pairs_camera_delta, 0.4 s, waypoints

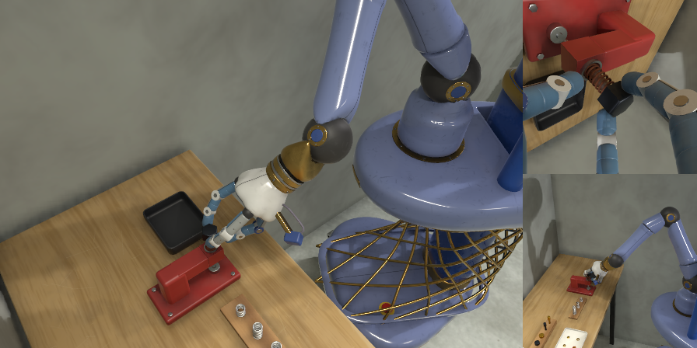R -77 97 774, -70 59 41, -68 -37 -63, 34, tips 0 -33 147, 21 8 151, -19 7 150. Camera 771, 0 -68 -74

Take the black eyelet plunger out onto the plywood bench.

position x=+1 y=-46 z=-51 rotation rx=+0.0 ry=+0.1 rz=+0.0 grip=-16 thumb thumb_x=+0 thumb_y=+0 thumb_z=+0 index index_x=-15 index_y=-4 index_z=-5 middle middle_x=+15 middle_y=-4 middle_z=-5
